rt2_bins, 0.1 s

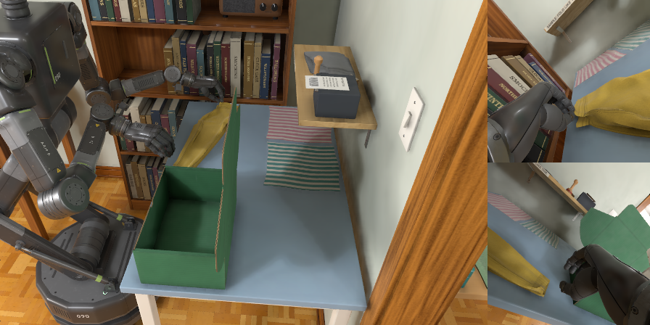R 366 -66 861, 49 -8 -87, 86 -13 50, 25, tips 15 27 124, 21 67 125, 4 67 125, -12 68 122, -28 69 109. L 517 387 799, 51 2 -86, -86 -4 -51, 0, tips 15 -44 122, 20 -55 125, 4 -52 124, -13 -50 122, -28 -51 109. Base. Camera 605 -1078 1623, 1 78 -62, 100 0 1

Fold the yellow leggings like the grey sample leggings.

0 128 128 128 128 128 128 189 128 128 128 128 128 128 128 128 128 128 128 128 128 128 128 128 128 128 128 128 129 255 128 128 128 128 128 128 128 128 128 128 128 128 128 128 128 128 128 128
